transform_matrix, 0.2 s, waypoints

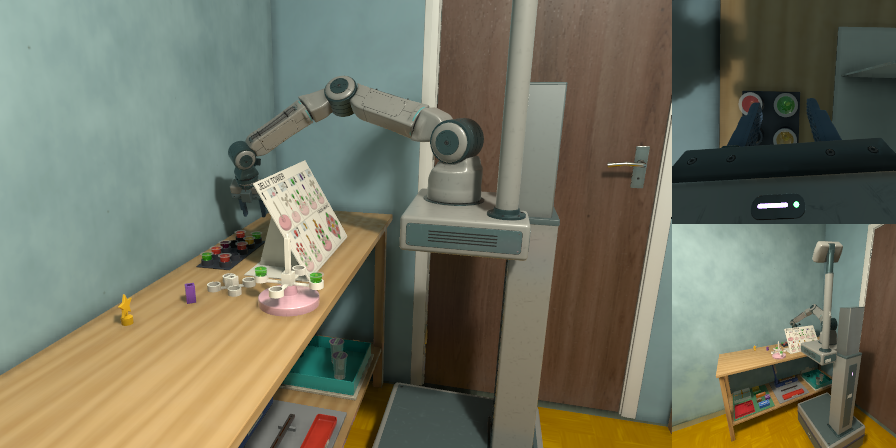R 701 -65 109, 7 -42 -90, -99 -14 0, 52. Base. Camera -35 1408 525, 28 -92 -27, -96 -29 0
matrix: 0.129 -0.989 0.066 0.701 -0.895 -0.145 -0.422 -0.065 0.427 -0.004 -0.904 0.109; gripper: 0.052
base: 0.000 0.000 0.000

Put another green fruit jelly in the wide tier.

matrix: 0.118 -0.991 0.058 0.701 -0.895 -0.131 -0.427 -0.072 0.431 -0.002 -0.903 0.107
